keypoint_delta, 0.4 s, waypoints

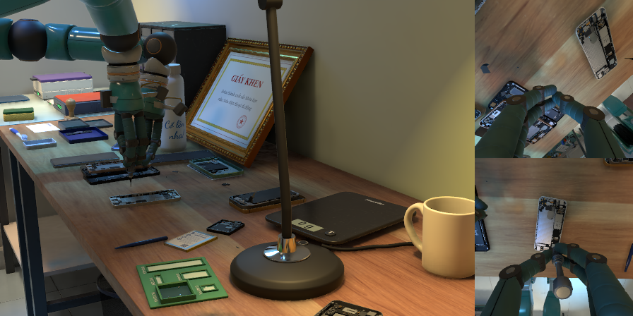R -210 299 1197, 1 100 0, 52 0 -86, 4, tips 0 -10 145, 12 9 146, -12 13 145. L -215 337 1347, -20 95 -23, -33 -29 -90, 0, tips 0 6 145, 12 -4 146, -12 -3 146. Base. Camera 391, -1 25 97, 100 2 0

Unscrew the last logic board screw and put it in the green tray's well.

R500522505502500498498500506t500515492i500495498m500482492 L499501500502499499502499499t500498499i500502499m500502500 B501500500
